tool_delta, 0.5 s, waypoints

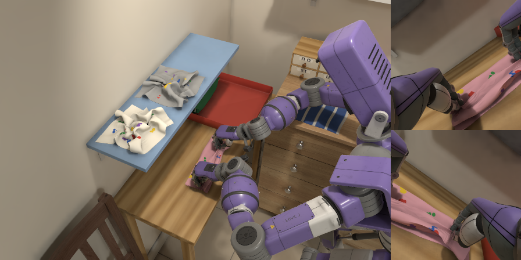R 53 1136 951, -22 97 11, -86 -24 45, 0, tips 16 45 122, 21 57 125, 4 54 124, -12 52 122. L -22 1135 791, -21 97 11, 86 24 -44, 0, tips 12 -45 124, 23 -46 124, 4 -55 127, -13 -47 121. Base. Camera 1168, -3 73 68, 100 4 0

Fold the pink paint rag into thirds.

R501506502504499500500t502515493i499487495m501497498r500500500 L500491502496501500500t506478490i496511495m501511494r500500500 B500500500
